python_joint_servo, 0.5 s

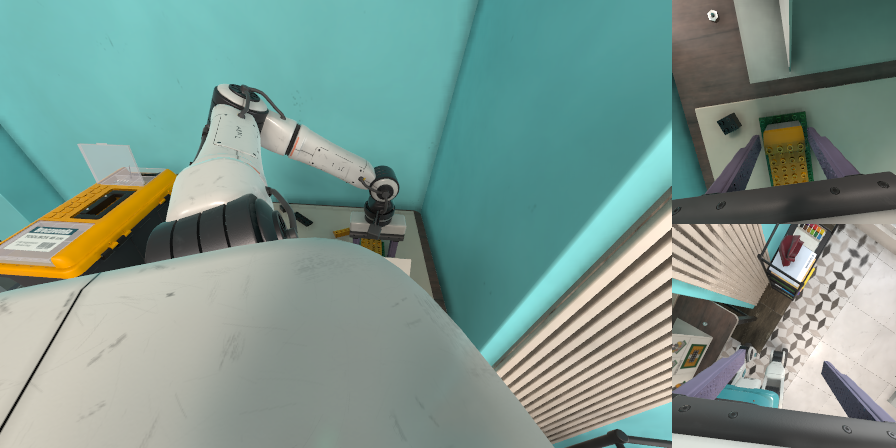R joints 133 39 -97 110 -51 98 -108, 343 -144 419, 0 0 -100, 0 -100 0, 128. L joints 12 96 -39 109 -93 62 -96, 320 491 77, 0 -1 -100, -92 39 0, 78. Torso joints 377. Base. Head 73 40. Camera 94 82 606, 22 74 -64, 96 -29 0
right.servo_j([2.329, 0.679, -1.692, 1.920, -0.895, 1.707, -1.890])
right.gripper.move(0.128)
left.servo_j([0.207, 1.681, -0.682, 1.901, -1.615, 1.087, -1.681])
left.gripper.move(0.078)
torso.move(0.377)
base.move(0.000, 0.000, 0.000)
head.move(1.280, 0.694)

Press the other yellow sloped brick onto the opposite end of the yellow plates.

right.servo_j([2.328, 0.677, -1.693, 1.920, -0.895, 1.705, -1.889])
left.servo_j([0.245, 1.788, -0.688, 1.836, -1.460, 1.105, -1.759])
